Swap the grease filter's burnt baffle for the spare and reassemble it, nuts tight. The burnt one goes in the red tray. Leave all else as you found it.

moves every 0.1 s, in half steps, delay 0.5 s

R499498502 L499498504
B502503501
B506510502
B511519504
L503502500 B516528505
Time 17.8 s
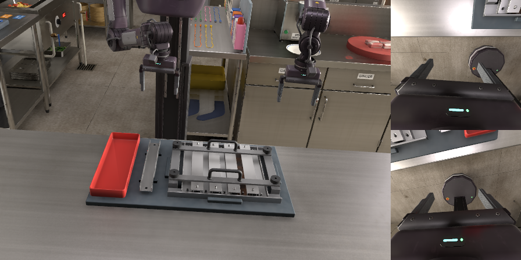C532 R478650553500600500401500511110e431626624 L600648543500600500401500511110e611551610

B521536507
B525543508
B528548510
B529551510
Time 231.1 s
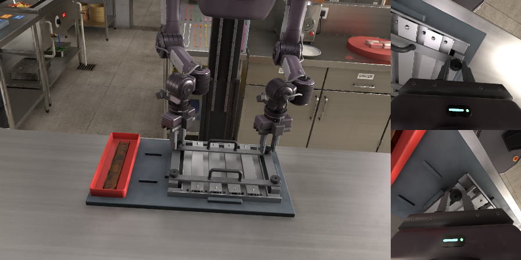C532 R497674502500600500563500578028e485615582 L572673501500600500596500529029e594615579

hold
hold
hold
hold
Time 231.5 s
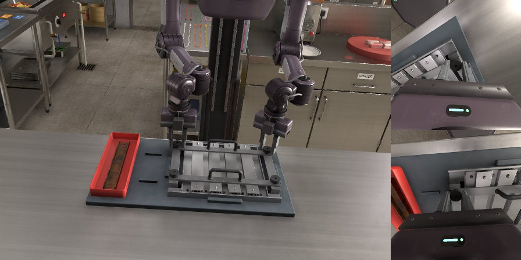C532 R497674502500600500600500491028e485615582 L572673501500600500577500436029e594615579

R502498504
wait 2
R502496504500494500510 L503500503500492500510
R502496504500480500500 L500500503500478500500
R502496504500440500500 L500500503500440500500
R502496504500402500500 L500500503500402500500
R500496503500386500500 L502498501500384500500
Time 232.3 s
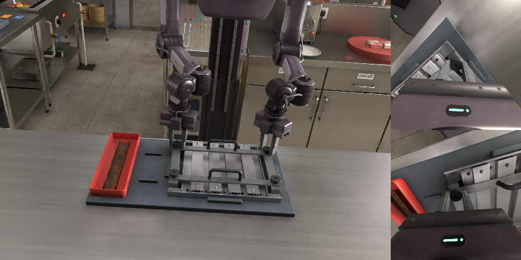C532 R497674502500600500598500481028e485615582 L572673501500600500570500428029e594615578

R499498502500382500500 L502498501500382500500
R499500502500382500500 L500498500498384499500
R499500502498384499500 L499500502498384499500
R502498501498384499500 L499498502499384502500
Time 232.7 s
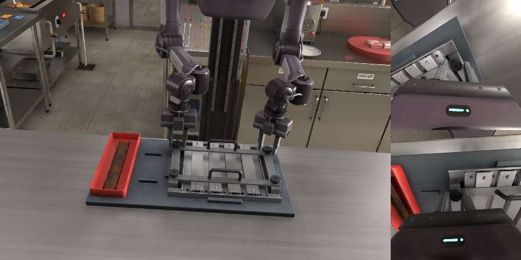C532 R497674502500600500599500513038e485615583 L572674501500600500589500454039e594615580

R502498501500384500500 L502498501499384502500
R500500503500384500500 L502498501500384500500
R500500503500384500500 L502500501500384500500
R502498501500384500500 L499500502500384500500
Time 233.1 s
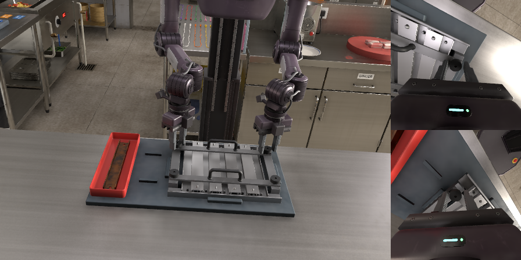C532 R497674503500600500552500586038e483616588 L572674501500600500591500541039e595616584

R500498500500384500500 L500498503500384500500
R500498503500384500500 L500498503500384500500
R500498503500384500500 L500498503500384500500
R500500503500384500500 L500498500500384500500
